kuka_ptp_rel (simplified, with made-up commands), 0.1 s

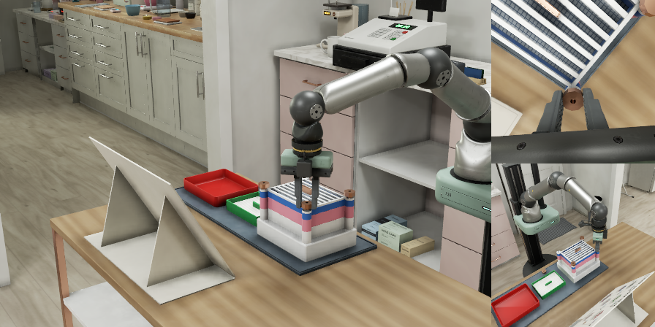R joints -16 53 -26 54 21 77 133, 715 49 152, 0 0 -100, -67 75 0, 24. Torso joints 467. Base. Camera 1656 1225 771, -52 -79 -33, -83 56 -2

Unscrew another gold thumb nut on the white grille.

PTP_REL {A1 1.01, A2 -0.13, A3 2.31, A4 -0.16, A5 -1.91, A6 -0.15, A7 -11.43}
GRIP(0.1)
